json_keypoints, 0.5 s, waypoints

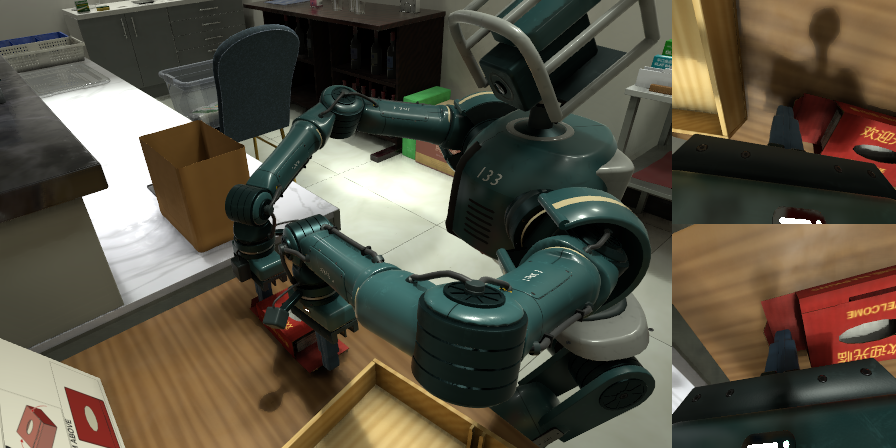R 505 52 13, 1 -1 -100, -57 82 -1, 0. L 385 214 30, -8 14 -99, 59 -79 -16, 0. Base. Camera 354 718 600, 1 -84 -54, -100 2 -6
{"right": {"points": [504.1, 53.1, 133.3, 510.5, 43.3, 13.4, 499.1, 59.7, 13.1]}, "left": {"points": [393.7, 197.1, 148.2, 390.5, 205.9, 28.1, 378.8, 221.8, 31.3]}, "base": [0.0, 0.0, 0.000]}

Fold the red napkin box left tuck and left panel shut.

{"right": {"points": [504.0, 53.6, 126.4, 509.9, 43.8, 6.6, 498.4, 60.1, 6.3]}, "left": {"points": [392.7, 199.7, 133.6, 389.5, 208.2, 13.6, 377.8, 224.1, 16.7]}, "base": [-0.1, -0.1, 0.000]}
